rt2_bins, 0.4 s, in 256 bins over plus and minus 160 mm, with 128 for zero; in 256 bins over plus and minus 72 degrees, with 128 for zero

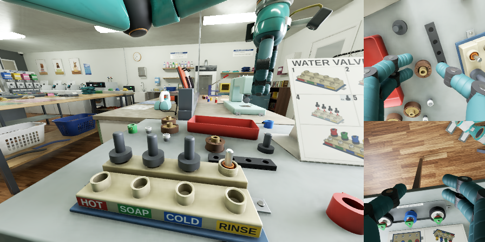R 361 -291 242, 1 0 -100, -52 86 -1, 49, tips 0 -34 146, 12 33 147, -12 33 147. L 498 155 181, -1 -2 -100, -97 -23 2, 32, tips 0 25 145, 12 -24 147, -12 -24 147. Base. Camera 172 68 186, 66 70 -28, 73 -68 0

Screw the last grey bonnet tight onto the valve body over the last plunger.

0 128 128 128 128 128 128 154 128 128 128 128 128 128 128 128 128 181 114 86 128 128 154 191 128 128 128 128 128 128 128 128 128 128 128 128
